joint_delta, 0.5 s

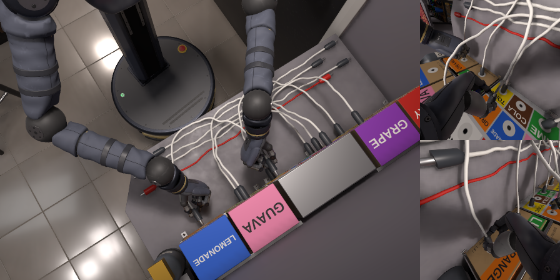R joints 27 35 -41 87 32 -52 -74, 611 -261 45, 65 -45 -61, 12 86 -50, 5, tips 15 32 124, 16 60 125, 7 45 62, -10 43 56, -22 42 50. L joints 42 4 -48 75 23 -66 -76, 645 -14 124, 74 26 -62, 11 86 50, 5, tips 14 -32 124, 16 -60 125, 6 -45 62, -10 -43 56, -22 -42 51. Torso joints 841. Camera 637 -229 1117, -15 13 -98, 64 76 0

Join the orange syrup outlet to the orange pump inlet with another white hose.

R512494498483507502491495t501511497i501490497m500500500r500500499l500500500 L513490502471506510492495t502488496i502512496m500500500r500500500l500500500
